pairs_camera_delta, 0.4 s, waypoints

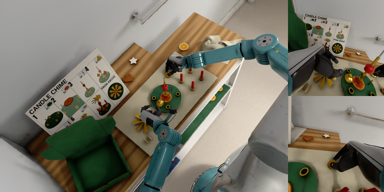R 127 -123 1336, -31 61 73, -42 -78 46, 0, tips 15 36 124, 16 59 125, 7 44 72. L 39 52 1151, 23 -39 89, 97 12 -20, 14, tips 15 -26 124, 15 -67 125, 6 -43 74. Base. Camera 2027, -12 -45 -88

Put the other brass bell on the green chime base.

R: position x=+0 y=-2 z=-4 grip=-1 thumb thumb_x=+0 thumb_y=+3 thumb_z=-1 index index_x=+0 index_y=-3 index_z=-1 middle middle_x=+0 middle_y=+0 middle_z=-5 | L: position x=+0 y=+0 z=+0 thumb thumb_x=+0 thumb_y=+0 thumb_z=+0 index index_x=+0 index_y=+0 index_z=+0 middle middle_x=+0 middle_y=+0 middle_z=+0 | base forward=+0 left=+0 turn_left=+0.0
